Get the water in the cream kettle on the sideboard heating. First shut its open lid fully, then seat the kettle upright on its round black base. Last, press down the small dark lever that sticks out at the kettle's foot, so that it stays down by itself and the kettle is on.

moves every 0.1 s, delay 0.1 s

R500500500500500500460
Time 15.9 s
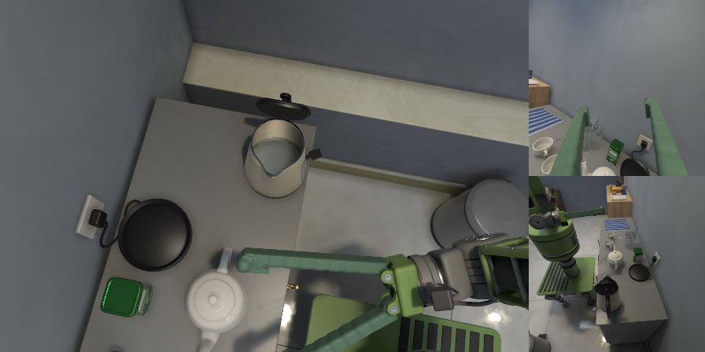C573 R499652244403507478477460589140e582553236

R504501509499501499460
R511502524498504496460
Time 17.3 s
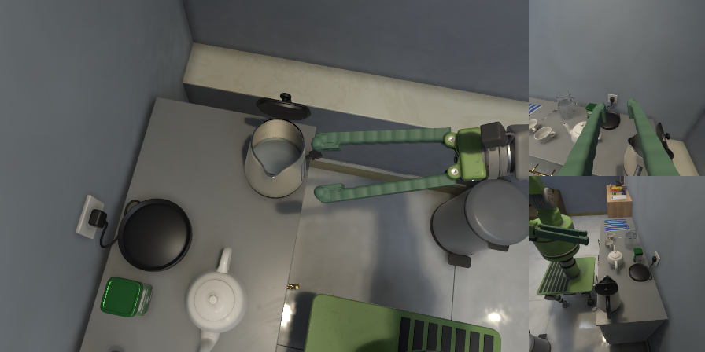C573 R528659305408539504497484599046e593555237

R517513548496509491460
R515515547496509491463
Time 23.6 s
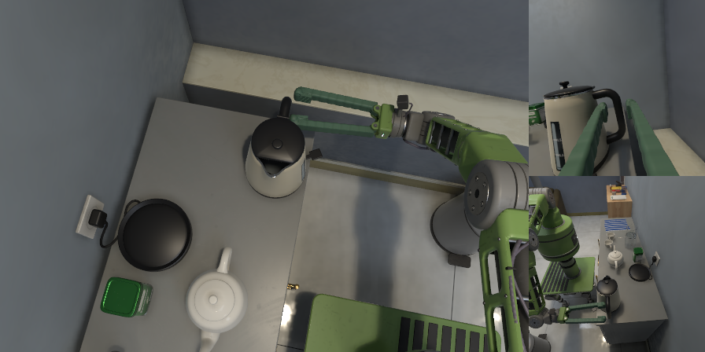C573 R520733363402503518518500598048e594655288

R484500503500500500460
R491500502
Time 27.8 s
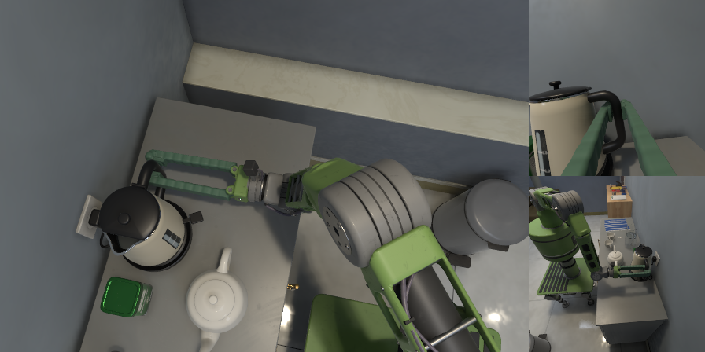C573 R440723321402504519519500598019e537630276

R499508500
R500505500495500501500
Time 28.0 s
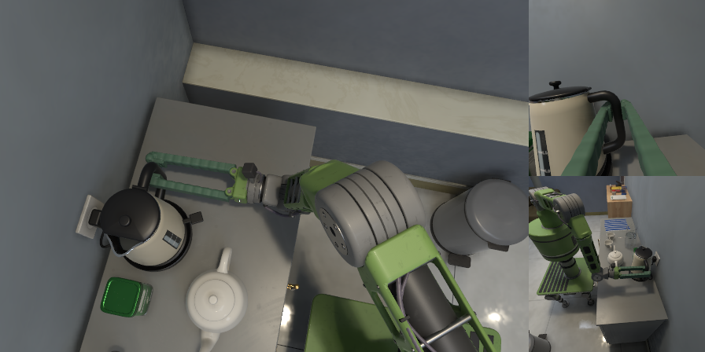C573 R440726321402504519519498598019e537632276

R500505499
R501503499494500501500
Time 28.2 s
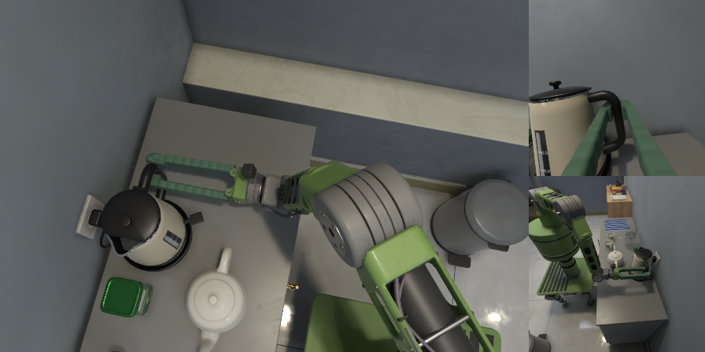C573 R440728321402504519519498598019e536634276

R501503499498500500528
R501501500498500500500
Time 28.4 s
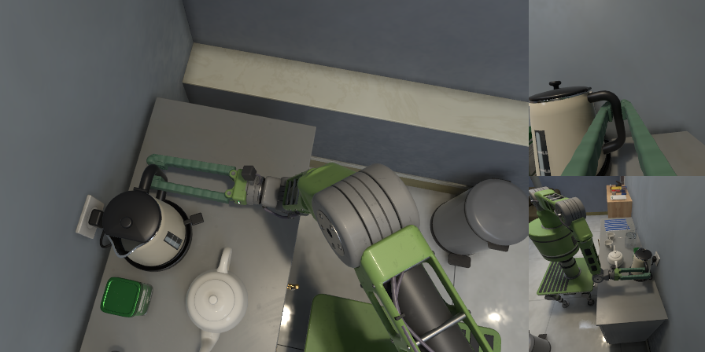C573 R440729321402504519519498598019e536635276

hold
hold
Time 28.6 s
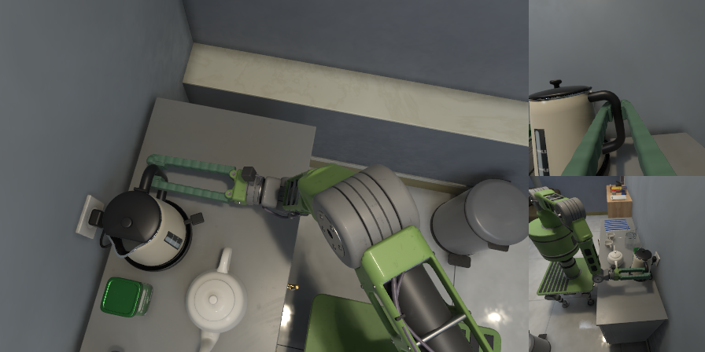C573 R440729321402504519519496598019e536635276

hold
hold
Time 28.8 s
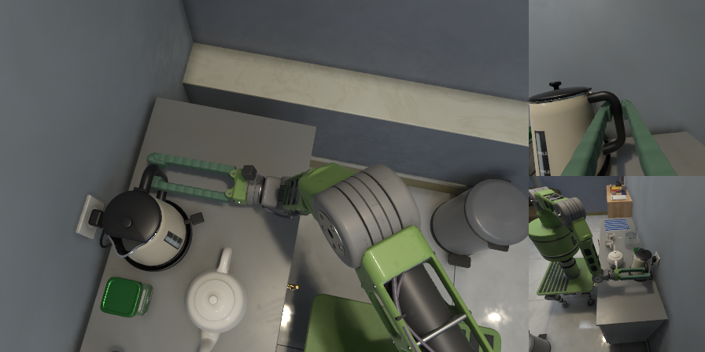C573 R440729321402504519519498598028e536635276

hold
hold
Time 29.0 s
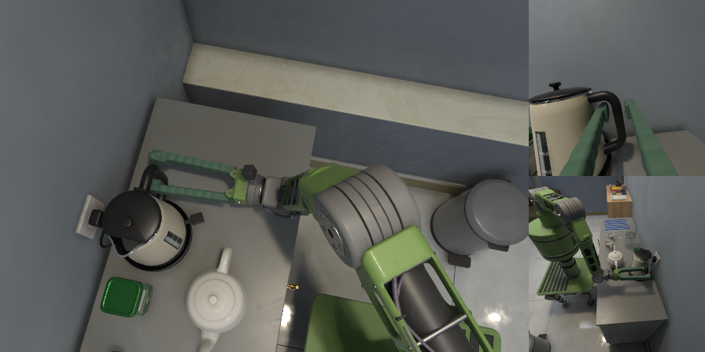C573 R440729321402504519519500598048e536635276

hold
hold
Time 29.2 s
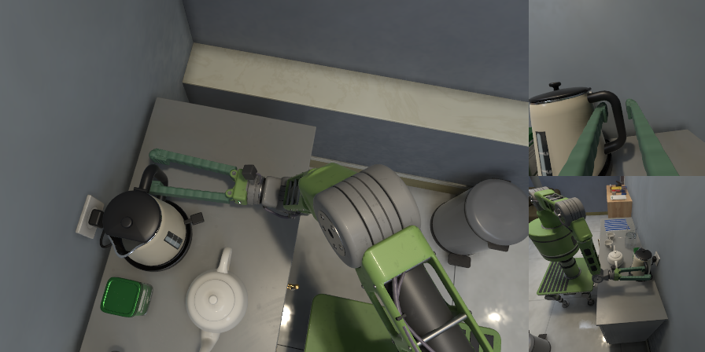C573 R440729321402504519519500598047e537635276

R514500497499500497500
R528501494499500493460
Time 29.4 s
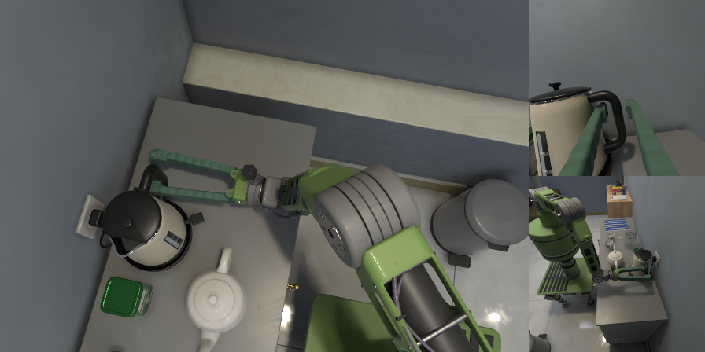C573 R441730321402505519519500598047e538633277

R536502494498500489460
R536505492497500486460
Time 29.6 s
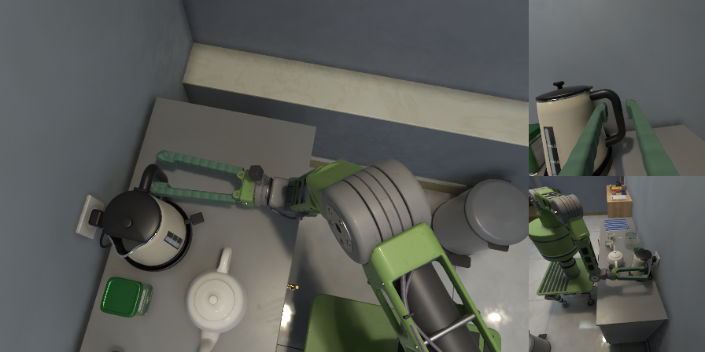C573 R448730319403511519519500598047e542626278

R529509489496501484500
R520512485496502483460
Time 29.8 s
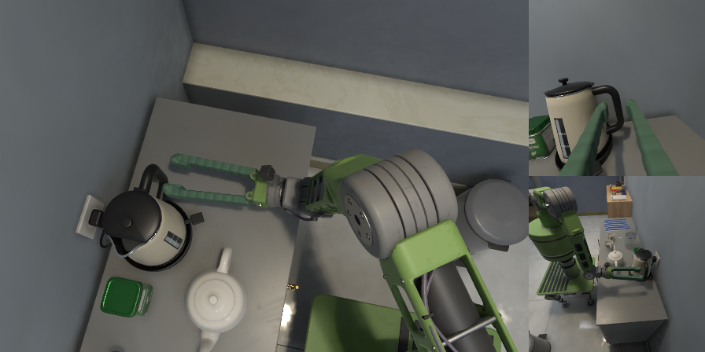C573 R456731317405522520520500598037e545618277

R512514483496503483500
R509514481495503483500
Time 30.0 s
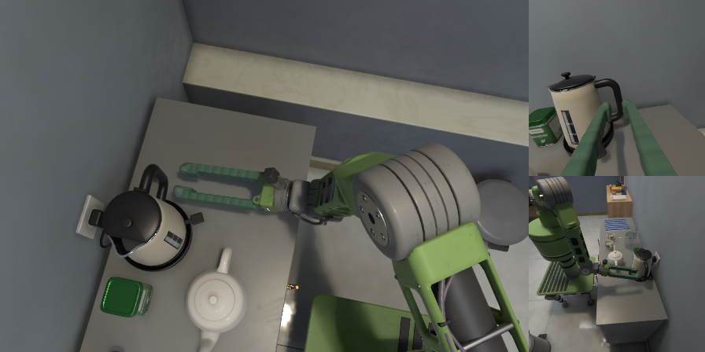C573 R459734314408534521523500597020e544610274

R508514480495503482500
R507514480495504482500
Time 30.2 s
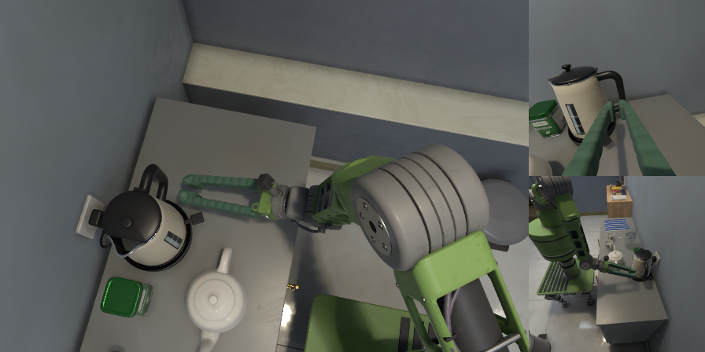C573 R461737310414546522525501597002e542603270

R507514480496504483500
R507514482496504484500
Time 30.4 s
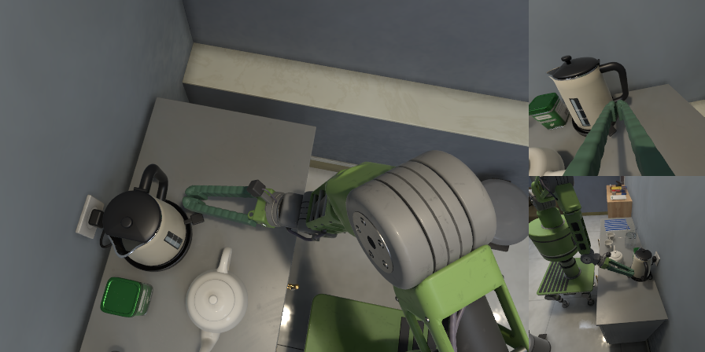C573 R462739306420555523528501596000e540600268

R503517486496503488500
R498520491498502492500
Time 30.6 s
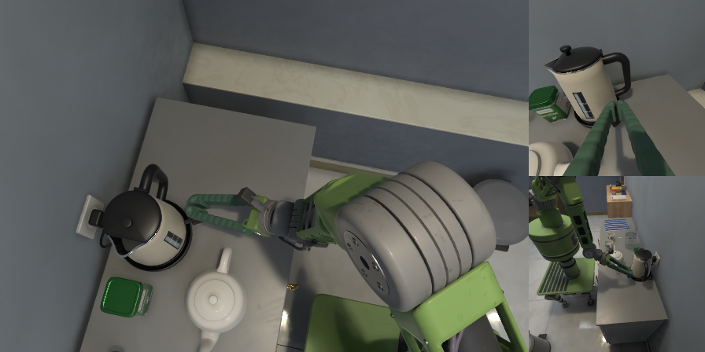C573 R464743302427565523531500595000e537595263

R496520496499501496500
R495516499
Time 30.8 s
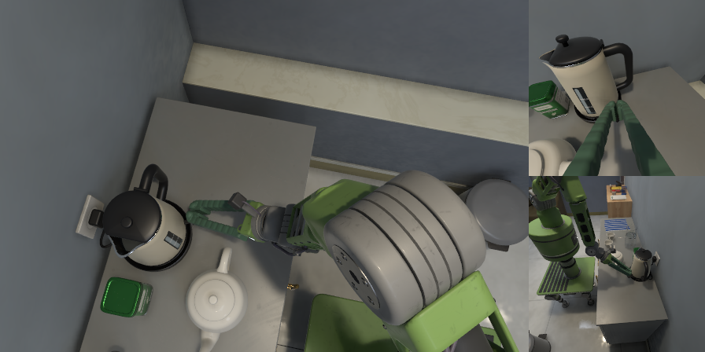C573 R464747300432569523532500595000e534596261

R497513500
R499512500
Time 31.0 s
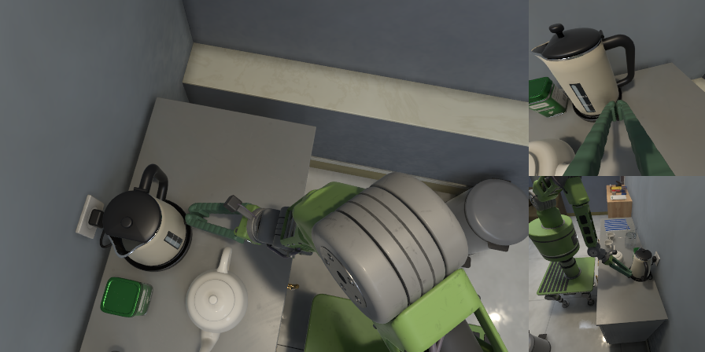C573 R463751300432570523532500595000e531600262

R500511501
R501510500
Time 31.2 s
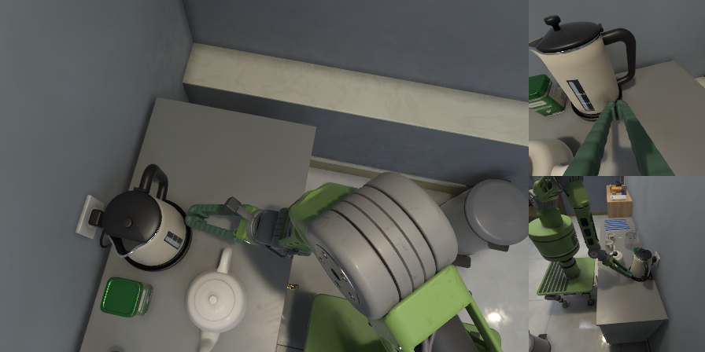C573 R462754300432570523532500595000e531602263

R500506500
hold
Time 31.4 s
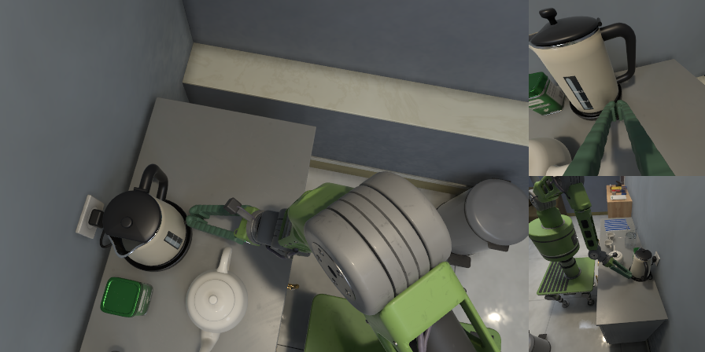C573 R463756300432570523532500595000e530604264

R500501500
hold
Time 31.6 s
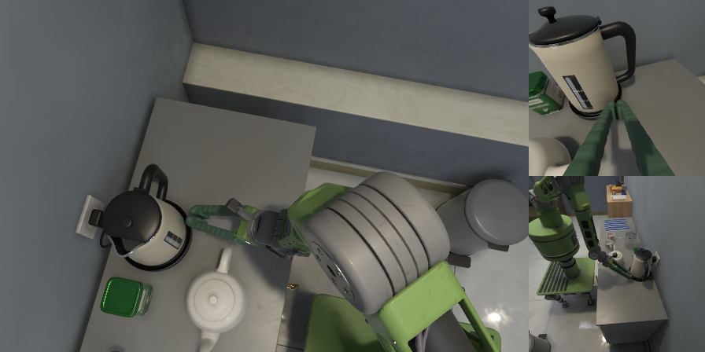C573 R463756300432570523532500595000e530604264

R501500500
R505490500
R511478500500500499540
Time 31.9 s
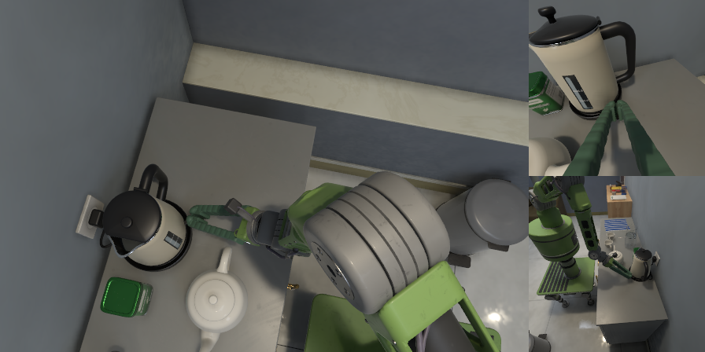C573 R463754300433570523532500595000e531602263

R519471500500500498540
R526471500499500498540
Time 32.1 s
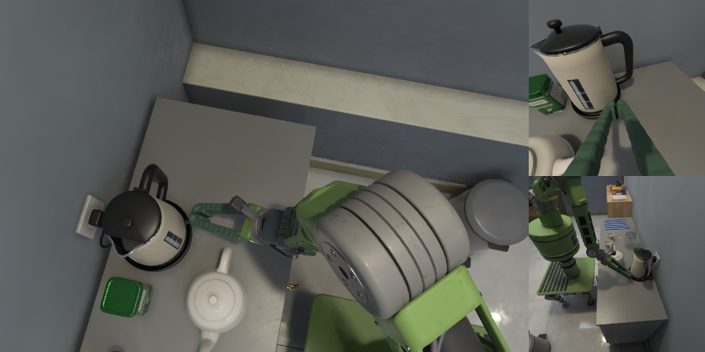C573 R466749300433571523533500595000e533599262

R533473500498500497540
R538474500498500496540
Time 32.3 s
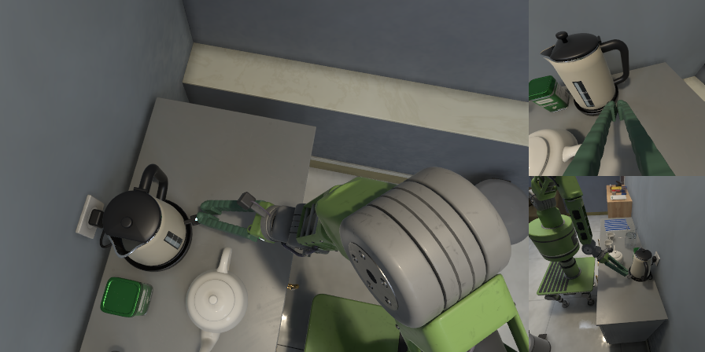C573 R475742300435573523533500594009e541588260

R537475500498500496540
R535478500498499496540
